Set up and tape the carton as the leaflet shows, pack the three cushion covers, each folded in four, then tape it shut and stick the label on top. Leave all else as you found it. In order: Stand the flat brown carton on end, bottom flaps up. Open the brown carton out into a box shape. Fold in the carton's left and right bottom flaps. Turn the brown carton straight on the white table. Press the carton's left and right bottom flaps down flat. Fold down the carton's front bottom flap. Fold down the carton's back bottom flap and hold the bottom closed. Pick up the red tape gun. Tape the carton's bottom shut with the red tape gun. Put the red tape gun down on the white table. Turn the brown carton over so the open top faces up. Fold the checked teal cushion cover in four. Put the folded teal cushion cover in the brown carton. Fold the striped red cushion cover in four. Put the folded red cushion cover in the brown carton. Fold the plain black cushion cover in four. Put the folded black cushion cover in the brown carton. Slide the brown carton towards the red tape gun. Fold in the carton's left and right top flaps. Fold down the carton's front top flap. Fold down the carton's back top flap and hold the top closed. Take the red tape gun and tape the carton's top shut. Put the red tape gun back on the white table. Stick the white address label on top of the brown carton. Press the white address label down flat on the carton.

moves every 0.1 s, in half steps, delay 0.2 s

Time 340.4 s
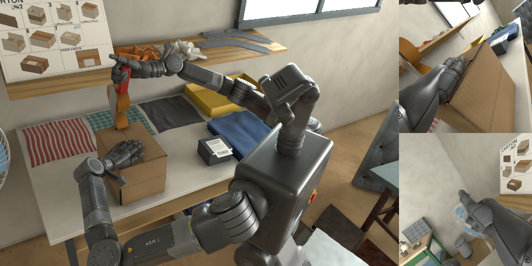C537 R449636489463524410409473531000t567594580i522543574m505540570r489541572l470555583e561661537 L458717477520589541462546420029t553396574i527357596m505346602r483355597l460377585e467696369

R515504481502498502500 Lt501500500r500501501
R513504481503498504500 Lt497499500
R513506481503500504500 Li500501502
R512504486502500502500m500501495 Lt497499500
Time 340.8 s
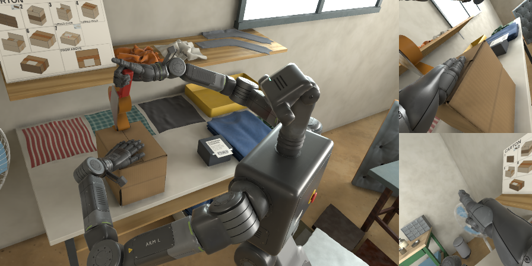C537 R451637485463527411409470529000t567594580i522543574m505540570r489541572l470555583e562661538 L458717477520589541462546420029t554396574i526357597m504347602r482355597l460377585e467696369

Lt498500500
R504500497 Li500501501
Lt498500500
Lm500503503
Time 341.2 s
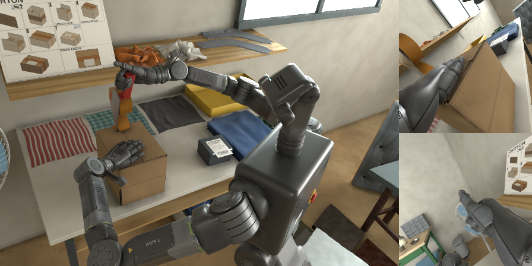C537 R453638483462528412410467528000t567594580i522543574m505540570r489541572l470555583e563660539 L458717477520589541462546420028t551395574i526356597m504346602r482355597l460377585e467696369

R505500495
R510504486500500500500 Lt500500501
R513506479502500502500
R515506479503500504500e509488506 Lr500501502
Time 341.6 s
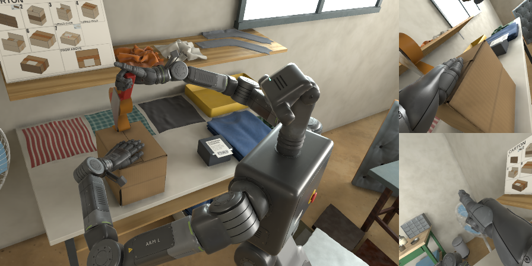C537 R453638482462528412410467528000t567594580i522543574m505540570r489541572l470555583e563660539 L458717477520589541462546420028t548394574i527356597m504347602r483355597l460377585e467696369

R515506479502500502500
R514506477502500502500
R514506477502500502500 Lr500500501
R515508479502500502500 Li501502501
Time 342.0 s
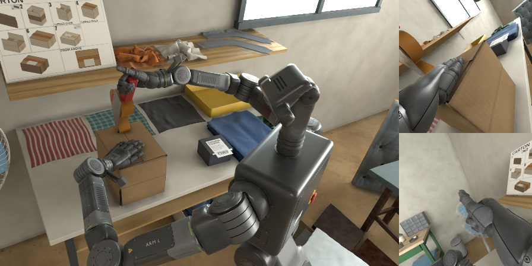C537 R456640477461531413411464527000t567594580i522543574m505540570r489541572l470555583e565657540 L458717477520589541462546420028t549394575i526356597m504347602r482355598l460377585e467696369

R515506479502500502500 Lt500500499
R515506479502500502500 Li501502502
R512508477502500502500 Li500503503r500502502
R514508477502500502500 Lr500501500
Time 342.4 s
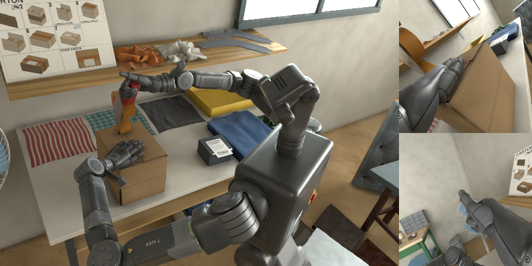C537 R458642473460534415412460525000t567594580i522543574m505540570r489541572l470555583e567652541 L458717477520589542462546420028t549394574i527357596m504347602r482355598l460377585e467696369

R513506473502500502500e507432495 Lm500503504r500501501e500498500
R513506473502498502500e509400484 Li500502503r500500499e500498500
R516506477502498502500e508394476 Lm500502503
R515508483502500502500e506420477 Lm500502502r499500498
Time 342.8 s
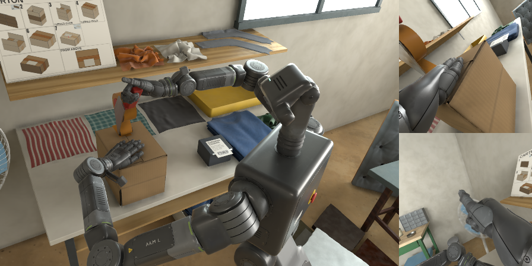C537 R460643468460536416413457523000t567594580i522543574m505540570r489541572l470555583e569644541 L458717477520589542462546420027t549394574i527358597m504347603r483356599l460377585e467696369

R515508481502500502500e503448481 Lt500500501i500501501m500501501r499500498
R515510481502502502500e497464482 Lm500502502r499500498
R511508484e498476488 Li500500501r500499497
R506504491500500500500e497492494 Lm500502502r500498496
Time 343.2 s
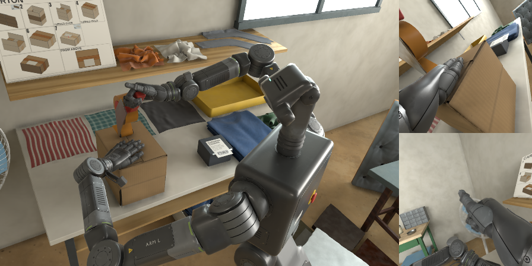C537 R463645464459538417414454522000t567594580i522543574m505540570r489541572l470555583e570626536 L458717477520589542462546420028t549394574i527357597m504347602r482356599l460377585e467696369

Re498500498 Lr500497495
Li499503504m501502502r500497494
R502498502 Li499504504r499496493
Lr499497493
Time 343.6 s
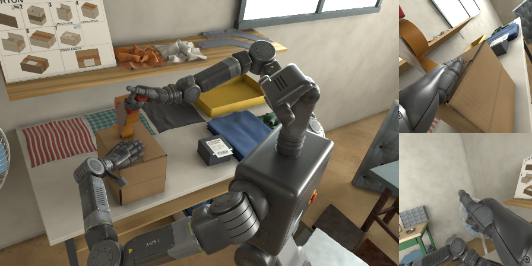C537 R464646462458539418414453521000t567594580i522543574m505540570r489542572l470555583e570622535 L458717477520589542462546420028t549394575i527356597m504347602r482355597l460377585e467696369

L502500500i500502502r500498496
L502494498t500500499i500500499r501502502
L497486496t501500499i500501500r501503504
L493476493t505501500m501501502r500503504
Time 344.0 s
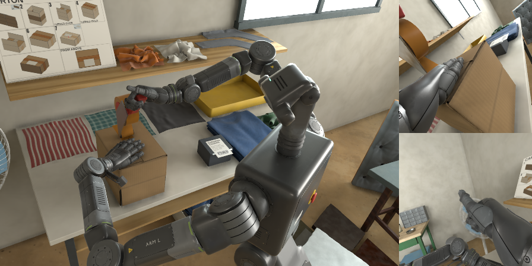C537 R464646463458539418414453521000t567594580i522543574m505540570r489542572l470555583e570622535 L458717477520589541462546419028t549394574i527357597m504347602r482352593l460377585e467696369

L484474491i500499500m500500501
L478482490t504501500m499499499
L474492489t502501500m499498497
L474494489i500500499
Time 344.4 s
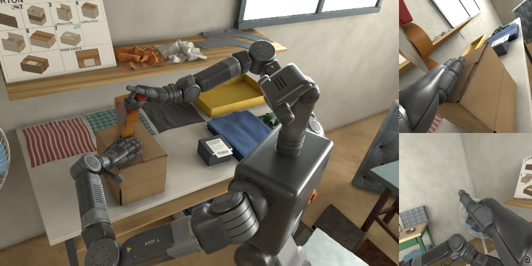C537 R464646463458539418414453521000t567594580i522543574m505540570r489542572l470555583e570622535 L454713475519589541462545419029t554395574i527356597m505348604r482355597l460377585e465694369

L469496487i500501500
L469498487m500497497
L472500489
L474502489i500499500
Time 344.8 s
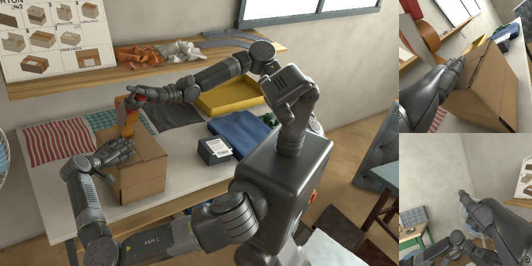C537 R464646463458539418414453521000t567594580i522543574m505540570r489542572l470555583e570622535 L449713473519589541462545419029t555396574i527357597m504348605r482355597l460377585e465693369

L476508490m500499498
L480516491m500500499
L489520496m500501500
L498518498
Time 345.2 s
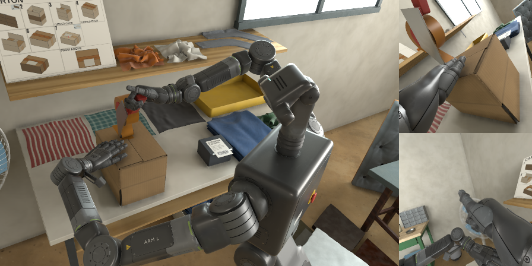C537 R464646463458539418414453521000t567594580i522543574m505540570r489542572l470555583e570622535 L443714471519589541462545419030t555396574i527356597m504346601r482355597l460377585e465692371

L502512500m500500501
Li500503503m500501502r500501501
Lm500501502
Lt500500501i500502502m500501500r500501502
